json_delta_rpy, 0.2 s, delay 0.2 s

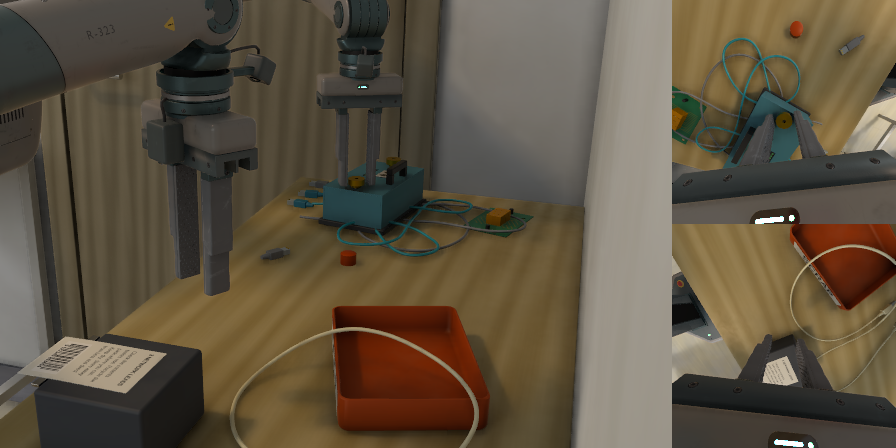R 561 -186 142, -1 0 -100, 89 -46 -1, 42. L 534 365 89, 0 0 -100, -84 -54 0, 35. Base. Camera 944 -843 466, -32 88 -34, 94 35 2

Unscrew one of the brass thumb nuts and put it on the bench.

{"left": {"position": {"x": -0.6, "y": 0.4, "z": 0.0}, "rotation": {"roll": -0.1, "pitch": 0.1, "yaw": -0.3}, "grip": 0.23}}
